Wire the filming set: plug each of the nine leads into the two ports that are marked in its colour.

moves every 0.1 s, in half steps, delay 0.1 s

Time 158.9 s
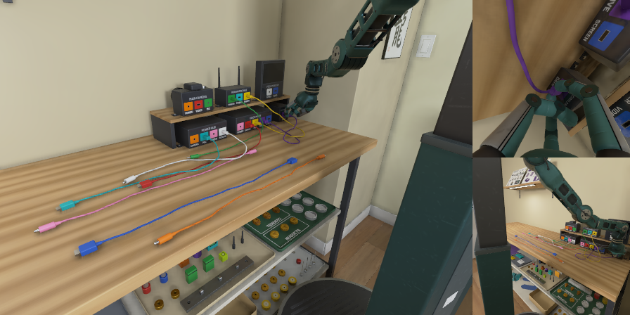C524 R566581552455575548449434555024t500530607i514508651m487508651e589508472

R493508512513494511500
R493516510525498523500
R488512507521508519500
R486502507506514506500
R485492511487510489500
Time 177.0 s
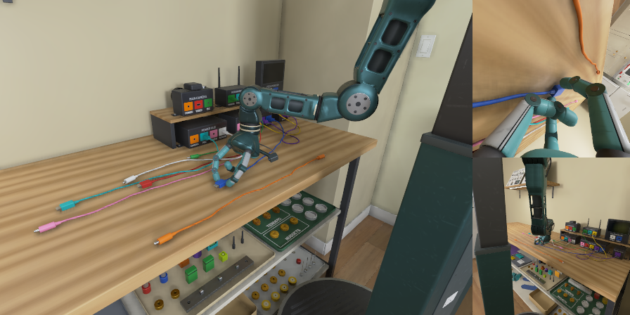C524 R495588410456571445455430445035t500530607i521512653m479512653e577532415

Ri482489490m520489488
Ri480489488
hold
hold
hold
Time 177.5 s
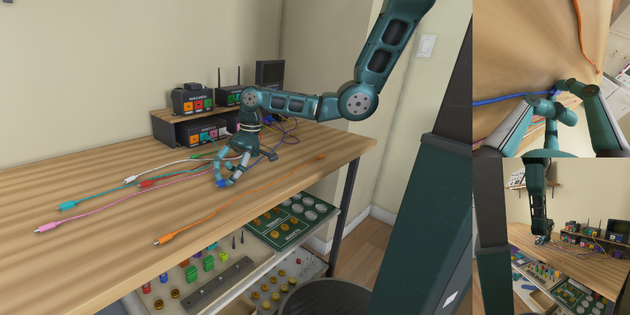C524 R495588410456571445455429445028t500530607i516509652m484509652e577532415

hold
hold
R497476514500504502500
R494448532500508504500
R493430562502518506500
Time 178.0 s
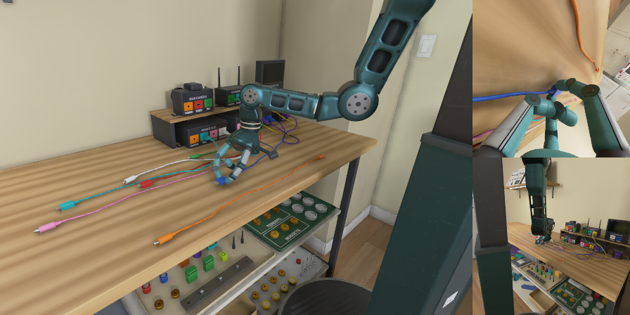C524 R495585412454570446455429446028t500530607i516509652m484509652e577533415

R499428586502526508500
R506430604503532510500
R510436612503534510500
R516444613505536510500
R522450615505538510500
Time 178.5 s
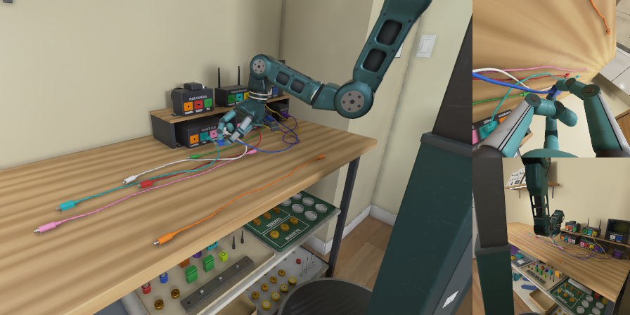C524 R495567438436567462448426457028t500530607i516509652m484509652e578532419

R530454615504538508500
R534456614504538508500
R540462612504538506500
R546466614504540506500
R552468613502540504500
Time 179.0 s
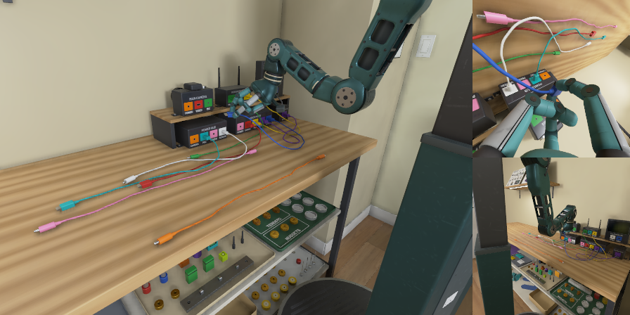C524 R503555469423563490441424474028t500530607i516509652m484509652e579532426

R558470609502540504500
R562474607502540504500
R566476605500540502500
R572480604500540502500
R574482602500540502500
